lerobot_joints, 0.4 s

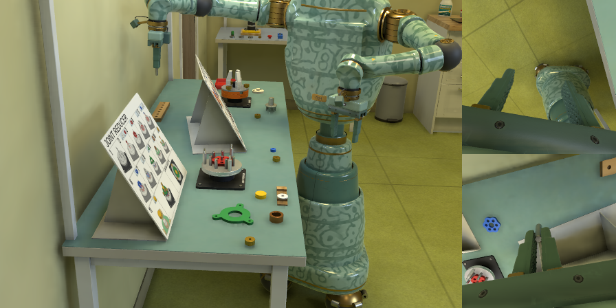R joints 106 53 -95 66 -128 117 -148, 550 -449 1109, 2 -5 -100, -86 -51 1, 9. L joints 87 48 -92 103 113 -99 76, 467 236 965, 0 0 -100, -17 -99 0, 66. Torso joints 370. Base. Camera 1983 818 1538, -77 -51 -37, -56 83 2
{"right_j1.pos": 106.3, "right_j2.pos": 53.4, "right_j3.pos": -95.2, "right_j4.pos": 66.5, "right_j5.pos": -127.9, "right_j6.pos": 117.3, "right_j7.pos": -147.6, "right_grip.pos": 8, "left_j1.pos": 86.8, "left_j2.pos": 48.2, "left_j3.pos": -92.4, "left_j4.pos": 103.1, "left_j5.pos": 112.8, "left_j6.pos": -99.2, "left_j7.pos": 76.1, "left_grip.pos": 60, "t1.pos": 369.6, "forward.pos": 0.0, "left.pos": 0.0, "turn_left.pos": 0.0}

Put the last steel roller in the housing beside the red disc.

{"right_j1.pos": 106.3, "right_j2.pos": 53.5, "right_j3.pos": -95.2, "right_j4.pos": 66.6, "right_j5.pos": -127.9, "right_j6.pos": 117.3, "right_j7.pos": -147.5, "right_grip.pos": 0, "left_j1.pos": 86.9, "left_j2.pos": 48.3, "left_j3.pos": -92.4, "left_j4.pos": 103.2, "left_j5.pos": 112.8, "left_j6.pos": -99.2, "left_j7.pos": 76.3, "left_grip.pos": 60, "t1.pos": 369.6, "forward.pos": 40.0, "left.pos": 23.2, "turn_left.pos": 0.0}
